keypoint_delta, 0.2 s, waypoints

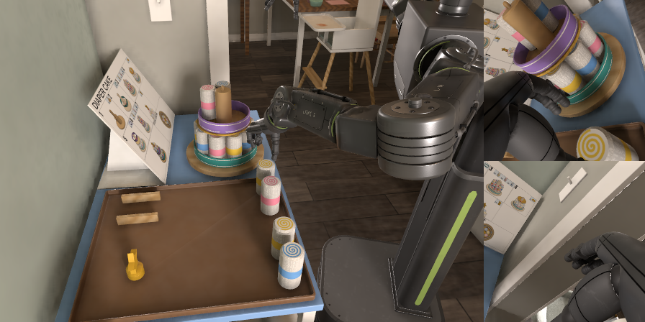R 127 273 1193, -25 97 6, -94 -26 22, 81, tips 13 -10 103, 18 89 104, 3 89 105, -11 90 102, -24 88 86. L 56 504 745, -1 100 1, 60 1 -80, 61, tips 12 -3 105, 20 -76 105, 6 -76 105, -8 -34 55, -18 -33 50. Base. Camera 1447, 0 59 81, 100 0 0

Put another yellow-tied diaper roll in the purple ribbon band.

R500500500 L504525494506499497499500503t500500500i500500500m500500500r500500499l501500500 B500500500
